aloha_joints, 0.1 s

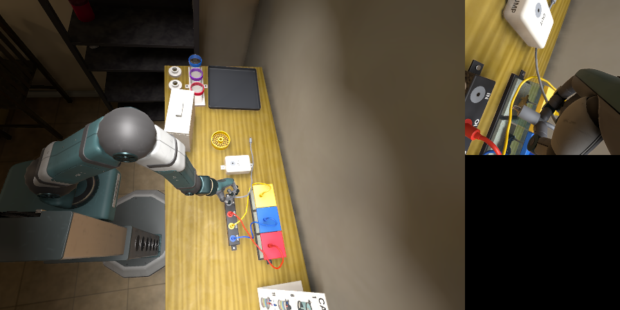R joints 88 41 130 -44 -70, 49 -521 934, -55 -55 -63, 77 -62 -14, 0, tips 17 37 106, 19 53 107, 7 45 63. Torso joints 718. Base. Camera -133 -382 1818, 39 -14 -91, -4 -99 14
[1.540, 0.707, 2.260, -0.769, -1.229, 0.00, 0.017, 0.037, 0.106, 0.019, 0.053, 0.107, 0.007, 0.045, 0.063, 0.718, 0.000, 0.000, 0.000]

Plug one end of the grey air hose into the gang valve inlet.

[1.538, 0.784, 2.278, -0.978, -1.271, 0.00, 0.020, 0.054, 0.096, 0.023, 0.037, 0.097, 0.007, 0.044, 0.063, 0.718, 0.000, 0.000, 0.000]
